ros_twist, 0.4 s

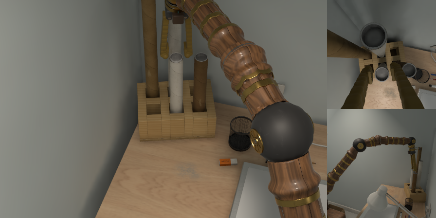R 858 658 371, 19 7 -98, 35 -94 0, 49. Camera -388 289 1521, 64 21 -74, 30 -95 -2

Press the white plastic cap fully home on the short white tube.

twist: {linear: {x: 0.004, y: 0.001, z: 0.009}, angular: {x: 0.00, y: 0.00, z: 0.00}}
gripper: {position: 0.020}
